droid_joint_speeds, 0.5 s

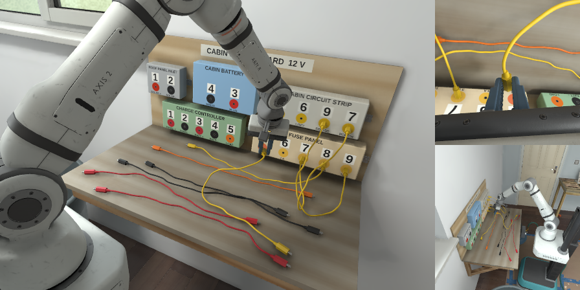R joints 18 37 97 23 33 -57, 666 -150 120, 31 13 -94, -36 93 1, 13. Torso joints 543. Camera -70 -435 547, 75 47 -48, 55 -83 6

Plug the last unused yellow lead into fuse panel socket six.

[0.00, 0.37, -0.37, 0.17, -0.24, 0.18, 1.00, 0.000]
